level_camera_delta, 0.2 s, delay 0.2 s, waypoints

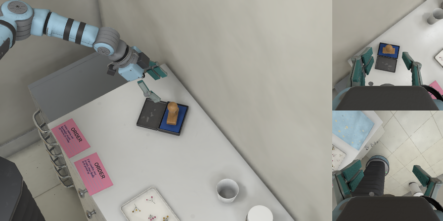R -77 1222 186, 0 100 0, -21 0 -98, 120. L -60 1327 959, 56 83 -6, -10 0 -99, 76. Camera 1499, -2 84 55, 100 3 0

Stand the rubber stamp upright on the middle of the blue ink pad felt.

done
